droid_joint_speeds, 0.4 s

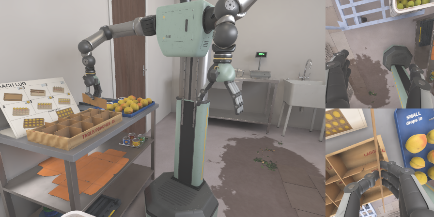R joints 66 81 -90 108 -75 -11 -65, 353 -484 151, -10 -6 -99, -99 0 10, 0, tips 0 -8 144, 23 7 146, 0 7 146, -23 8 146. L joints -44 131 17 120 -47 9 -125, 432 364 255, 0 0 -100, 0 -100 0, 126, tips 0 76 145, 23 -74 147, 0 -74 147, -23 -74 147. Torso joints 888. Base. Camera 1071 576 421, -79 -56 -27, -58 81 2

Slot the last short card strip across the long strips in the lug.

[0.17, -0.42, -0.12, -0.04, -0.14, -0.05, -0.10, 1.00, 0.000, 0.000, 0.000, 0.000, 0.000, 0.000, 0.000, 0.000, 0.000, 0.000, 0.000, 0.000, 0.01, 0.00, 0.00, 0.01, 0.00, 0.00, 0.00, 0.00, 0.000, 0.000, 0.000, 0.000, 0.000, 0.000, 0.000, 0.000, 0.000, 0.000, 0.000, 0.000, 0.000, 0.000, 0.000, 0.000]
